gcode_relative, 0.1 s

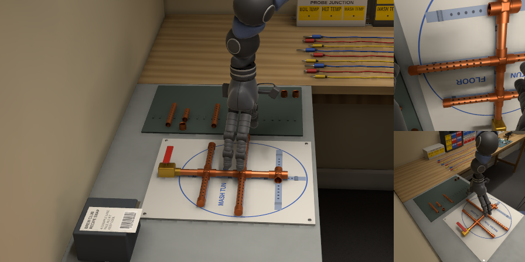R 702 -21 53, -2 3 -100, -31 95 4, 152, tips 0 -103 170, 15 102 172, -15 101 171. Base. Camera -17 1129 913, 51 -68 -52, -82 -58 -5

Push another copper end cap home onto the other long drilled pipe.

G91 G1 X0.1 Y0.0 Z-0.9 A0.1 B-0.1 C2.5 S152.3
